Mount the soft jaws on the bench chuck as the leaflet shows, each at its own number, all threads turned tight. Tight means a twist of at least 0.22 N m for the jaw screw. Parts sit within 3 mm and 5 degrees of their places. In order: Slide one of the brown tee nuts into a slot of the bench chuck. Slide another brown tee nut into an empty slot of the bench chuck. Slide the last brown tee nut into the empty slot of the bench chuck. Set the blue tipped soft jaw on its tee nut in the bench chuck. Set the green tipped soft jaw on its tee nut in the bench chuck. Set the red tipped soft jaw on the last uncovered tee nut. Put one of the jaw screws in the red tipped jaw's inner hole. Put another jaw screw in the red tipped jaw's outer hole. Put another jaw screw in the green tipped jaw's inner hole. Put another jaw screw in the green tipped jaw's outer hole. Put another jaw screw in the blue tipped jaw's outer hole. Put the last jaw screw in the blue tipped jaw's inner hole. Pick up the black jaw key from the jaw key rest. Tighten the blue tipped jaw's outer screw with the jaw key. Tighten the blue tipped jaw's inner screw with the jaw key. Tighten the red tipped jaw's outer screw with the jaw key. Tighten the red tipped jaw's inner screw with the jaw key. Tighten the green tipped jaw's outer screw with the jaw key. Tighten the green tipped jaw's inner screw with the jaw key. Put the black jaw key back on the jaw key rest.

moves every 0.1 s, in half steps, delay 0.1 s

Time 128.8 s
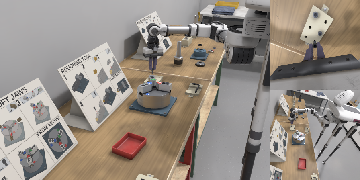C526 R527651642500600500405500470014e617598644

R493450410498510500500
R492452402498510500500
R492454400498510500500
R491454398500510500500
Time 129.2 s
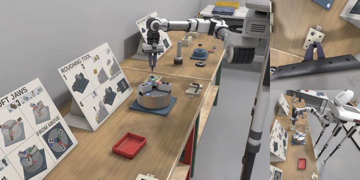C526 R525640623500600500403500476014e614591644

R491454398500508500500e454476493
R492454400498508500500
R492456400498510500500
R492468402500510500500
